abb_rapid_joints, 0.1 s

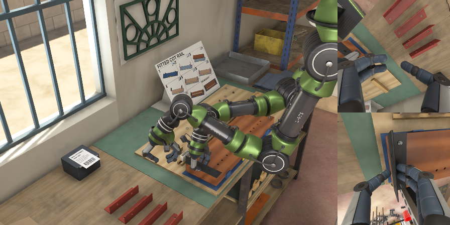R joints -53 35 56 16 -70 140, 438 273 96, 2 -23 -97, 0 -97 23, 12, tips 0 -15 145, 12 15 147, -12 15 147. L joints 23 8 113 -16 -84 -159, 501 433 194, 0 0 -100, 67 74 0, 26, tips 0 22 129, 12 -21 130, -12 -21 130. Torso joints 704. Base. Camera -137 1187 1033, 53 -66 -54, -79 -62 -2
T_ROB_R: MoveAbsJ [-53.5,35.5,56.1,15.7,-69.9,140.5], vmax, fine, tool0;
T_ROB_R: g_MoveTo 12.2;
T_ROB_R: Set_thumb [0.0,-14.6,145.0];
T_ROB_R: Set_index [11.5,14.7,146.5];
T_ROB_R: Set_middle [-11.5,14.6,146.6];
T_ROB_L: MoveAbsJ [23.1,8.1,112.6,-15.8,-83.7,-158.6], vmax, fine, tool0;
T_ROB_L: g_MoveTo 26.0;
T_ROB_L: Set_thumb [0.0,22.2,129.2];
T_ROB_L: Set_index [11.5,-21.1,130.2];
T_ROB_L: Set_middle [-11.5,-20.7,130.4];
Set_torso [703.8];
Set_base [0.0,0.0,0.0];

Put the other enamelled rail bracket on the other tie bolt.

T_ROB_R: MoveAbsJ [-53.5,35.5,56.1,15.7,-70.0,140.5], vmax, fine, tool0;
T_ROB_R: g_MoveTo 15.6;
T_ROB_R: Set_thumb [0.0,-16.7,145.3];
T_ROB_R: Set_index [11.5,16.3,146.5];
T_ROB_R: Set_middle [-11.5,16.2,146.6];
T_ROB_L: g_MoveTo 26.4;
T_ROB_L: Set_thumb [0.0,22.4,129.3];
T_ROB_L: Set_index [11.5,-21.3,130.3];
T_ROB_L: Set_middle [-11.5,-21.0,130.5];
